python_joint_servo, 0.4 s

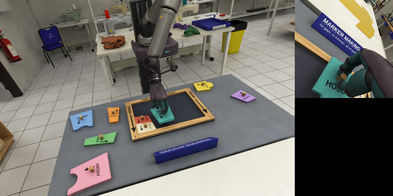R joints -20 53 -37 118 -36 -37 47, 538 -67 917, 10 -4 -99, 99 -1 10, 6, tips 15 34 124, 24 55 125, 7 57 125, -10 42 57, -22 41 52. Torso joints 783. Base. Camera 1116 -211 1431, -80 11 -59, 22 97 -12
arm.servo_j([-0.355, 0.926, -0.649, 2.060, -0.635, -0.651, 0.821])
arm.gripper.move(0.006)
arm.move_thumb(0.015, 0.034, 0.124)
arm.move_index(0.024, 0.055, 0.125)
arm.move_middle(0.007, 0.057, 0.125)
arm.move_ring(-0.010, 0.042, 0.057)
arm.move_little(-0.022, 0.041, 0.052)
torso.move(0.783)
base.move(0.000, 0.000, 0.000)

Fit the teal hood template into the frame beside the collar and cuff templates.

arm.servo_j([-0.345, 1.000, -0.651, 2.052, -0.567, -0.688, 0.807])
arm.gripper.move(0.000)
arm.move_thumb(0.016, 0.041, 0.122)
arm.move_index(0.023, 0.052, 0.124)
arm.move_middle(0.006, 0.054, 0.124)
arm.move_ring(-0.011, 0.042, 0.057)
arm.move_little(-0.021, 0.041, 0.052)
